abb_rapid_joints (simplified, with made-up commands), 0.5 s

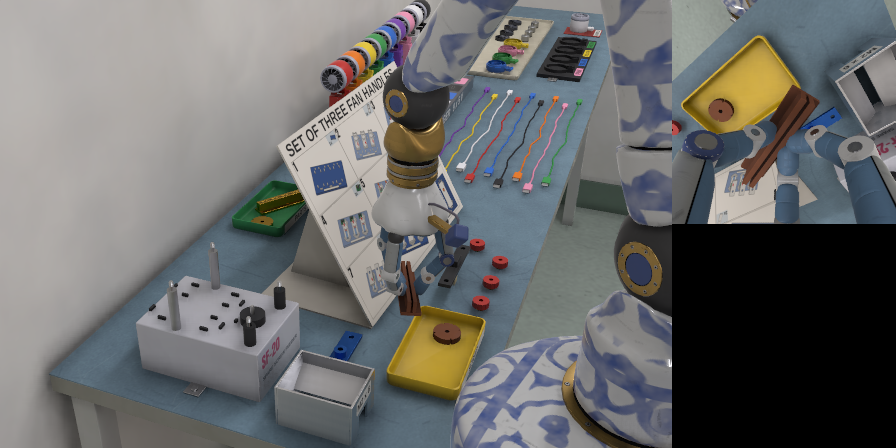R joints 27 17 13 132 -7 31 -44, 378 -85 150, 0 0 -100, 81 58 0, 6, tips 0 -15 146, 5 8 142, -6 7 143. Torso joints 589. Base. Camera -33 666 714, 50 -72 -49, -82 -57 0
MoveAbsJ [27.2,17.3,13.3,132.2,-7.4,31.2,-43.9], v10, fine, tool0;
g_MoveTo 6.2;
Set_thumb [0.0,-14.8,145.9];
Set_index [5.2,7.6,142.3];
Set_middle [-5.7,7.4,142.8];
Set_torso [588.6];
Set_base [0.0,0.0,0.0];

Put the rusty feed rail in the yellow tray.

MoveAbsJ [25.4,26.7,5.1,135.7,-7.7,17.9,-31.9], v150, fine, tool0;
g_MoveTo 4.1;
Set_thumb [0.0,5.8,134.0];
Set_index [-10.8,-5.6,129.4];
Set_middle [11.0,-6.6,128.9];
Set_base [0.1,0.1,0.0];
